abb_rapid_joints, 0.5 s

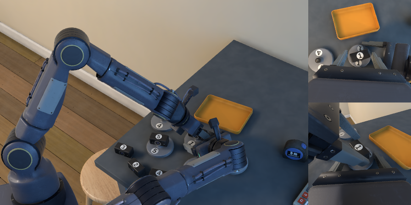R joints -22 95 -4 19 46 73 81, 585 246 888, -25 81 -52, 95 30 0, 89. L joints -7 37 -7 99 -64 31 78, 582 258 927, 44 23 -87, 46 -89 0, 74. Torso joints 524. Camera 357 -824 2162, 7 71 -70, 97 -20 -11
T_ROB_R: MoveAbsJ [-21.9,94.7,-4.1,19.4,46.2,73.5,80.8], vmax, fine, tool0;
T_ROB_R: g_MoveTo 88.5;
T_ROB_L: MoveAbsJ [-7.1,37.2,-7.4,98.9,-63.9,30.9,77.6], vmax, fine, tool0;
T_ROB_L: g_MoveTo 74.2;
Set_torso [523.8];

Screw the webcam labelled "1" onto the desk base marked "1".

T_ROB_R: MoveAbsJ [-21.9,94.8,-4.1,19.5,46.2,73.5,80.8], vmax, fine, tool0;
T_ROB_R: g_MoveTo 72.6;
T_ROB_L: MoveAbsJ [-12.2,42.2,-9.8,93.2,-60.3,42.8,95.3], vmax, fine, tool0;
T_ROB_L: g_MoveTo 47.2;
